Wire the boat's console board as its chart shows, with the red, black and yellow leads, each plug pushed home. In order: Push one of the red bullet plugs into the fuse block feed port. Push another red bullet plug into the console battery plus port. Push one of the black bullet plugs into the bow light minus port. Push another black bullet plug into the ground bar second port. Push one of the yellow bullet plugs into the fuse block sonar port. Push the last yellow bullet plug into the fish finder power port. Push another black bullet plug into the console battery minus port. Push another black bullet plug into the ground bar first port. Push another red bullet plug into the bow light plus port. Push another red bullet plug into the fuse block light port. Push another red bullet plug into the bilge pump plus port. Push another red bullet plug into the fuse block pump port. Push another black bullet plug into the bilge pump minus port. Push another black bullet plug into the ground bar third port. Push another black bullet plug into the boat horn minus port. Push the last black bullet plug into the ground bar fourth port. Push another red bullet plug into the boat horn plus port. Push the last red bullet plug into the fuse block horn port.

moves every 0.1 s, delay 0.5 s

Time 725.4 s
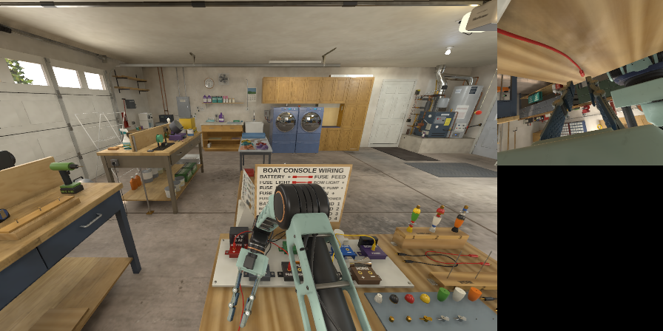C520 R492654340469561428592500461030e527549329

R497513483
R496514483500499500500
R497512487
R498511491
R499509495
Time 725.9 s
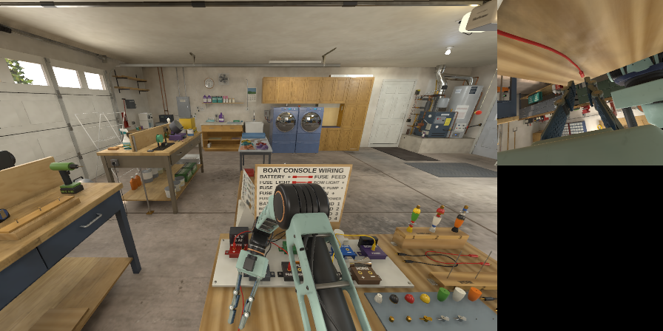C520 R492655339469561428592500461024e526549329

R499506498
hold
R499503499500500499490
R500503499500500499490
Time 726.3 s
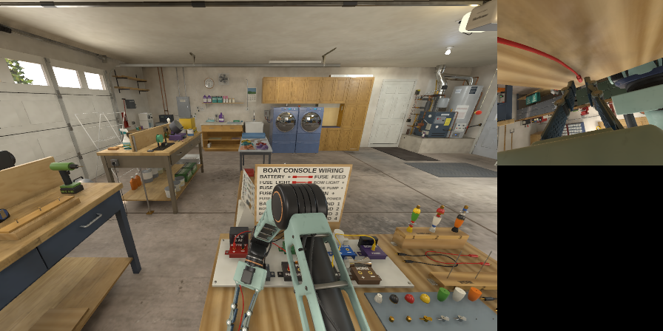C520 R490660332470561427592500462024e525549329

R500503499500500500490
R502503499500499500482
hold
hold
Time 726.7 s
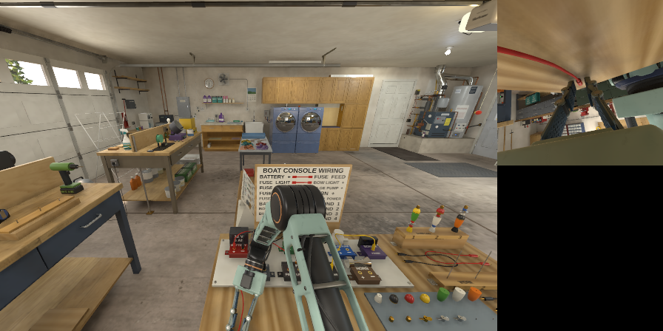C520 R490662331470561427592500462024e525550330

hold
hold
R501502500501500499500
hold
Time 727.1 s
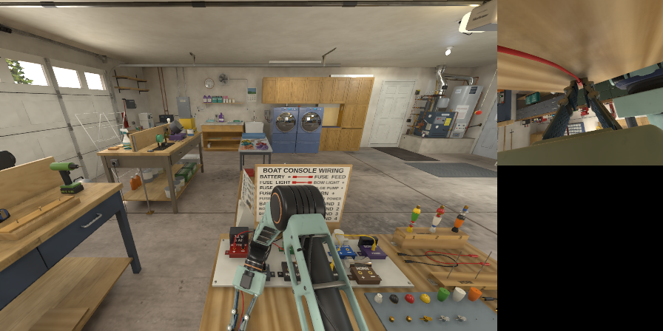C520 R490663331470561427593501462014e525550330

hold
hold
hold
hold
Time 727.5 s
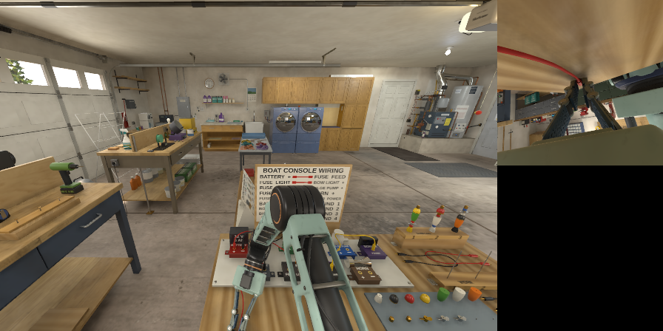C520 R490663331470561427593501462011e525550330

R501499500
R501495500
R501486501502500499500
R502478501505499498500
R505471503509497496500
R507468506512496495500
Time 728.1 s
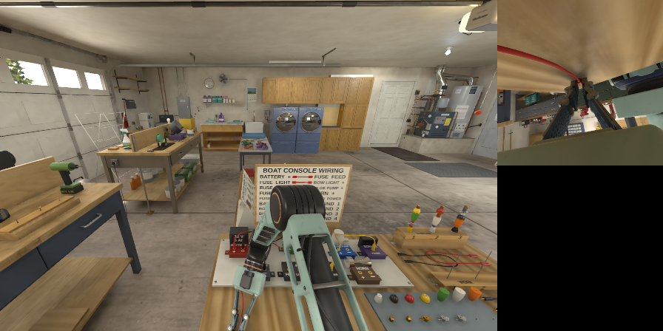C520 R490663331470561427593500462011e525550330

R511468509514496495500
R515469512516496495500
R519473515516496494500
R522475517517496494500
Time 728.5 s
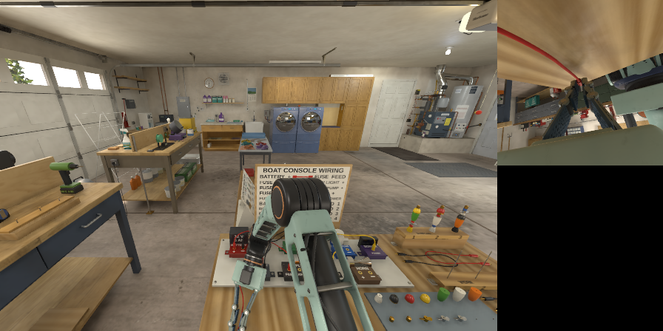C520 R491655331473566430593500463011e525544326

R524478519517495495500
R526481520517495495500
R528485523517496495500
R528487523517496495500
